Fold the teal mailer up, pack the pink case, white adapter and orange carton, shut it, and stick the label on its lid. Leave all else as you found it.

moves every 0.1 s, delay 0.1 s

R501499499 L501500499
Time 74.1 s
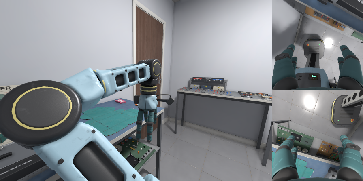C510 R508554349500600500471500404111t519434631i519566631m481566631r481434631e461517292 L418552270500600500529500596112t519566631i519434631m481434631r481566631e440513198 E427511

R501498499 L501498499
R501494499e500495500 L501494499e500496501
R500489499e499490500 L500489498e499490500
R500482498e499483500 L500483498e499482500
R500477498e499478500 L500477498e499477500
R501471498e500473500 L501471499e500474501
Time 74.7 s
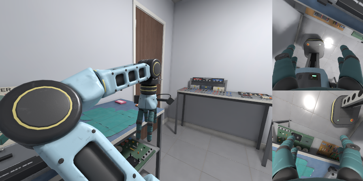C510 R508553349500600500471500404111t519434631i519566631m481566631r481434631e461517292 L418551269500600500529500596112t519566631i519434631m481434631r481566631e440513198 E427511

R501466499e501471500 L501466499e501473503
R501466499e501471500 L501466499e501473503
R501468499e501472500 L501469499e500473502
R501471499e500473500 L501471498e500473501
R501473499e499474500 L501474498e499474500
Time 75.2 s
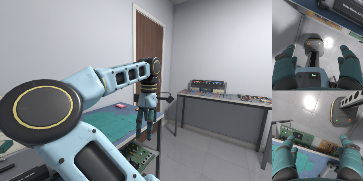C510 R508552349500600500471500404111t519434631i519566631m481566631r481434631e462517292 L418550270500600500529500596112t519566631i519434631m481434631r481566631e440513198 E427511

R501473499e499474500 L501473498e500474500
R501474499e499474500 L501474499e499474501
R501472498e499473500 L500472499e500473501
R501472498e499473500 L500472499e500473501
R500471498e500473500 L500471498e500473501
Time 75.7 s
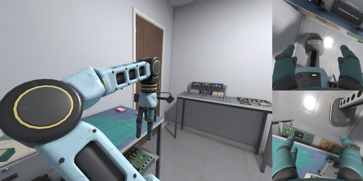C510 R508552349500600500471500404111t519434631i519566631m481566631r481434631e462517292 L418550270500600500529500596112t519566631i519434631m481434631r481566631e440513198 E427511

R500472499e500473500 L501472498e499474500
R501472499e500473500 L501472498e499474501
R501472499e500473500 L501473499e499474501
R501473499e499473500 L501473499e500473501
R501472498e499473500 L501472499e500473501
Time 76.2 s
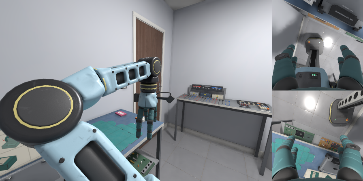C510 R508552349500600500471500404111t519434631i519566631m481566631r481434631e462517292 L417550269500600500529500596112t519566631i519434631m481434631r481566631e440513198 E427511

R501472498e499473500 L501472498e500473500
R501472498e499474500 L501473498e499473500
R501472499e499473500 L501473498e499473500
R501473499e499473500 L501473499e499473501
R501475499e499473500 L501475499e499473500
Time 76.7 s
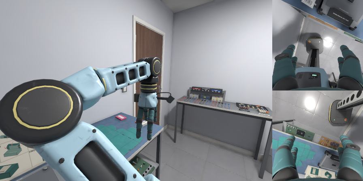C510 R508552349500600500471500404111t519434631i519566631m481566631r481434631e462517292 L418550269500600500529500596112t519566631i519434631m481434631r481566631e440513198 E427511

R501479498e498476500 L501479499e499474499
R500485498e498483500 L501485498e499481499
hold
hold
hold
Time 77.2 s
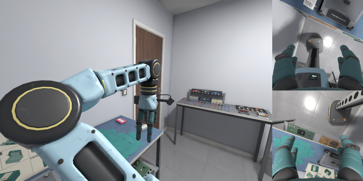C510 R508554349500600500471500404111t519434631i519566631m481566631r481434631e461517292 L418552270500600500529500596112t519566631i519434631m481434631r481566631e440513198 E427511

hold
hold
E502501
E515507
E541519
E573534
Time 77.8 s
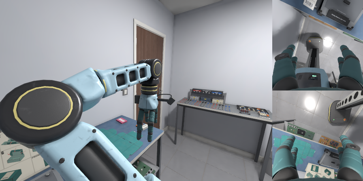C511 R510554349500600500469500405111t519434631i519566631m481566631r481434631e462517292 L418552271500600500531500595112t519566631i519434631m481434631r481566631e440513199 E428511

E605549
E630561
E646569
E652572
E646569
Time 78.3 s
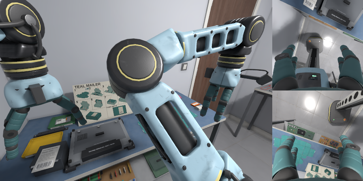C525 R572548325500600500424500435111t519434631i519566631m481566631r481434631e502511301 L453546306500600500576500565112t519566631i519434631m481434631r481566631e433507233 E459526

R500499498 E630561
E603548
E569532
hold
hold
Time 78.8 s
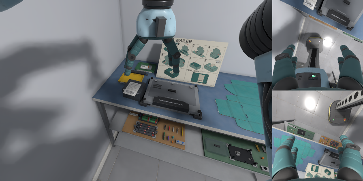C543 R616541261500600500400500495111t519434631i519566631m481566631r481434631e546504285 L510539319500600500600500505112t519566631i519434631m481434631r481566631e450500273 E497543

hold
hold
hold
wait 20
B500499499
B501495498
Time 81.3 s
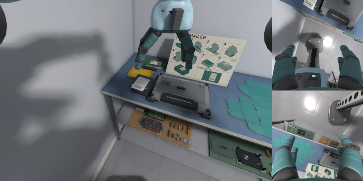C544 R617540255500600500400500500111t519434631i519566631m481566631r481434631e549504283 L515538318500600500600500500112t519566631i519434631m481434631r481566631e453499276 E500545

B502488496
B503482493
B504476490
B505470488
B506465486
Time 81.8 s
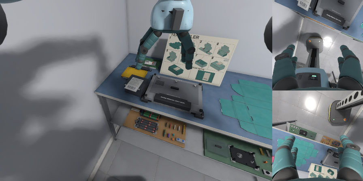C544 R617540255500600500400500500111t519434631i519566631m481566631r481434631e547504283 L515538318500600500600500500112t519566631i519434631m481434631r481566631e452500275 E500545

B507460484
B507455482
B507451481
B508448479
B509444478
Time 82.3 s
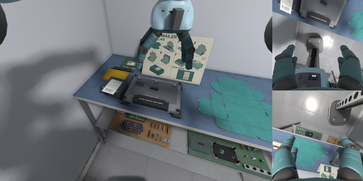C544 R617540255500600500400500500111t519434631i519566631m481566631r481434631e546504283 L515538318500600500600500500112t519566631i519434631m481434631r481566631e450499275 E500545

B509441477
B509439476
B509438475
B510436475
B510436474
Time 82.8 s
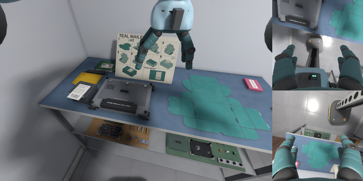C544 R617540255500600500400500500111t519434631i519566631m481566631r481434631e545504282 L515538318500600500600500500112t519566631i519434631m481434631r481566631e449499275 E500545

B510436474
B510437475
B510438476
B509441477
B508444477
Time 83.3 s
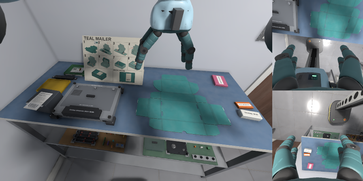C544 R617540255500600500400500500111t519434631i519566631m481566631r481434631e545504282 L515538318500600500600500500112t519566631i519434631m481434631r481566631e449499275 E500545

B508446478
B508450480
B507454482
B507459484
B506463486
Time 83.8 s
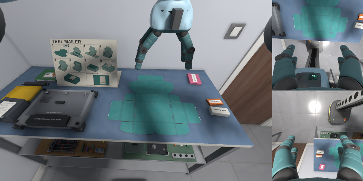C544 R617540255500600500400500500111t519434631i519566631m481566631r481434631e545504282 L515538318500600500600500500112t519566631i519434631m481434631r481566631e449499275 E500545

B505469487
B504474489
B503480492
B502486495
B501493497
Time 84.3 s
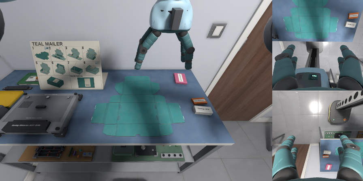C544 R617540255500600500400500500111t519434631i519566631m481566631r481434631e547504283 L514538318500600500600500500112t519566631i519434631m481434631r481566631e451499276 E500545

hold
hold
hold
hold
hold
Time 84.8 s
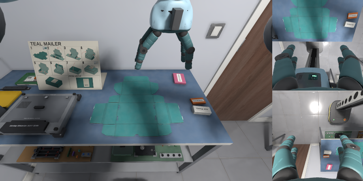C544 R617540255500600500400500500111t519434631i519566631m481566631r481434631e549504283 L515538318500600500600500500112t519566631i519434631m481434631r481566631e453499276 E500545

hold
hold
hold
hold
hold
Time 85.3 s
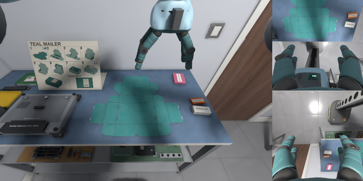C544 R617540255500600500400500500111t519434631i519566631m481566631r481434631e549504283 L515538318500600500600500500112t519566631i519434631m481434631r481566631e453499276 E500545

hold
Rt500504500i500496500m500496500r500504500 L493512506500492500500t500495500i500505500m500505500r500495500
Rt500512500i500488500m500488500r500512500 L487524513500485500500t500488500i500512500m500512500r500488500
Rt500512500 L482533518500479500500t500488500i500512500m500512500r500488500
Rt500511500i500489500m500489500r500511500 L480536520500477500500t500489500i500511500m500511500r500489500
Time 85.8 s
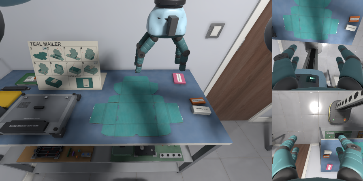C544 R617540255500600500400500500100t519442632i519559632m481559632r481441632e549504283 L513543321500600500600500510101t519558631i519441631m481441631r481559631e451500277 E500545

Rt500511499i500490499m500490499r500510499 L480536520500476500500t500497501i500505501m500505501r500495501
Rt500511496i500489498m500489498r500511498 L481537519500476500500t500485501i500523501m500523501r500477501
Rt500511490i500489493m500489493r500511493 L481536519501476500500t500497500i500505500m500505500r500495500e493505507
Rt500517482i500486486m500486486r500514486 L481536520501476500500t500484500i500524499m500524499r500476499e494505507
Rt500515484i500484483m500484483r500516483 L480536520501475500500t500504498i500493498m500493498r500507498e494508509
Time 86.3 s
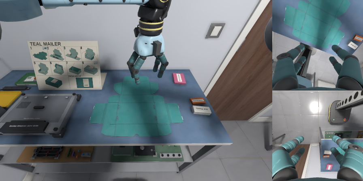C544 R617540255500600500400500500066t519460625i519543628m481543628r481457628e549504283 L505558330500600499590500543071t519545632i519458633m481458632r481542632e446502281 E500545

Rt500511488i500487485m500487485r500513485 L480537520500476500500t500505499e490513515
Rt500508494i500490490m500490490r500510490 L480537520501476500500i500487499m500487499e487518519
Rt500503498i500492494m500492494r500508494 L481537520501476500500e487521520
Rt500503498i500498497m500498497r500502497 L481537520501476500500e487523520
Rt500502499i500498498m500498498r500502498 L481537520500476500500e489523519
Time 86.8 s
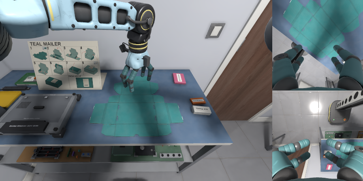C544 R617540255500600500400500500033t519476610i519525610m481525610r481475610e549504283 L498574338500600500570500571080t519548631i519452631m481452631r481548631e442507286 E500545

Rt500502499i500498499m500498499r500502499 L481537520500476500500e489525519
Rt500506497i500490495m500490495r500510495 L481537520501476500500e491524517
Rt500502499i500497498m500497498r500503498 L481537521501476500500e490527517
Rt500499501i500500501m500500501r500500501 L481536520501476500500e492527515
L481536520500476500500e492530515
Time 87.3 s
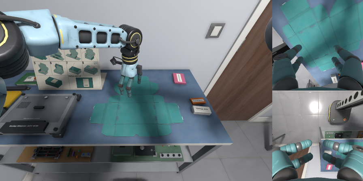C544 R617540255500600500400500500022t519480607i519519607m481519607r481481607e549504283 L490590347500600500542500591081t519549631i519452631m481452631r481548631e438517294 E500545

L481537520500476500500e495530514
L481537520501476500500e496529513
Ri500501500m500501500r500499500 L481536519501477500500e496530512
L484530516501481500500e497526509
L488523512501487500500
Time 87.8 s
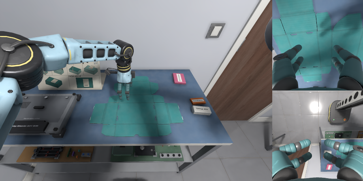C544 R617540255500600500400500500028t519478609i519522609m481522609r481478609e549504282 L482606357500600499506501600081t519549631i519452631m481452631r481548631e435531300 E500545

L492513507501493500500
hold
L498501500
hold
L500500499500500500500
hold
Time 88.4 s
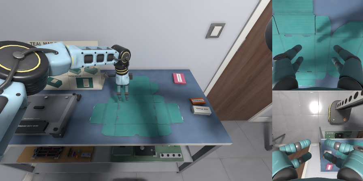C544 R617540255500600500400500500028t519478609i519523609m481523609r481477609e549504283 L481609359500600500500500600081t519549631i519452631m481452631r481548631e434534301 E500545

hold
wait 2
L499499498
R498499498 L498499497
R498499497
hold
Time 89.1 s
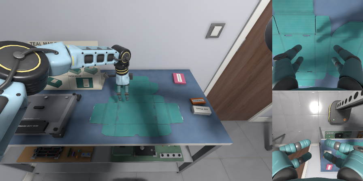C544 R617540254500600500400500500028t519478609i519523609m481523609r481477609e549504282 L481610359500600500500500600081t519549631i519452631m481452631r481548631e435534301 E500545

hold
hold
hold
Le499506502
R499499499 Le491516503
L499499499e488527506
